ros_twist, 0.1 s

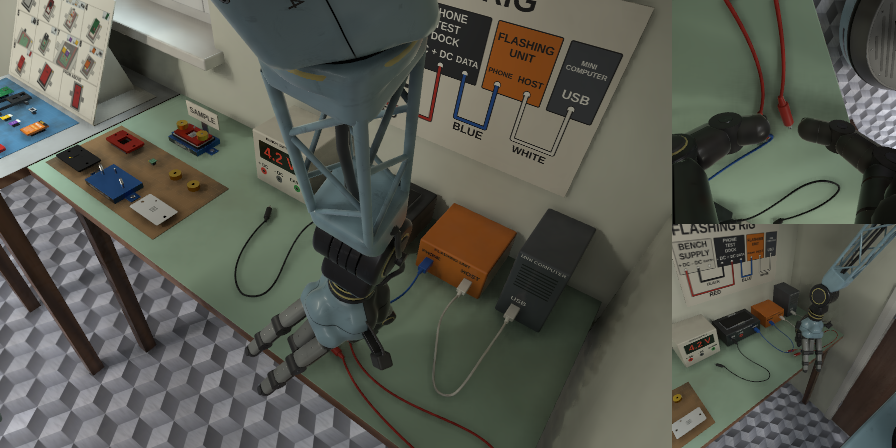R 545 -185 37, 6 15 -99, -93 36 0, 24, tips 0 -25 158, 30 124 157, 0 23 160, -30 124 157. Camera 248 -457 676, 52 50 -69, 71 -70 3

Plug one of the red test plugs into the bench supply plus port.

twist: {linear: {x: 0.000, y: 0.000, z: 0.000}, angular: {x: 0.00, y: 0.00, z: 0.00}}
gripper: {position: 0.024}
thumb: {thumb_x: 0.000, thumb_y: 0.000, thumb_z: 0.000}
index: {index_x: 0.000, index_y: 0.000, index_z: 0.000}
middle: {middle_x: 0.000, middle_y: 0.000, middle_z: 0.000}
ring: {ring_x: 0.000, ring_y: 0.000, ring_z: 0.000}
